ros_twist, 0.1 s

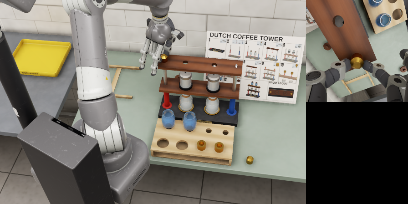R 584 140 324, 0 0 -100, -100 10 0, 20, tips 0 -23 176, 30 95 176, 0 20 178, -30 95 177. Base. Camera -469 -607 1451, 53 42 -74, 55 -83 -7

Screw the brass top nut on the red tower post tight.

twist: {linear: {x: 0.000, y: 0.000, z: 0.000}, angular: {x: 0.00, y: 0.00, z: 0.00}}
gripper: {position: 0.005}
thumb: {thumb_x: 0.000, thumb_y: 0.000, thumb_z: 0.000}
index: {index_x: 0.000, index_y: 0.000, index_z: 0.000}
middle: {middle_x: 0.000, middle_y: 0.011, middle_z: 0.013}
ring: {ring_x: 0.000, ring_y: 0.000, ring_z: 0.000}
cmd_vel: {linear: {x: 0.000, y: 0.000}, angular: {z: 0.00}}
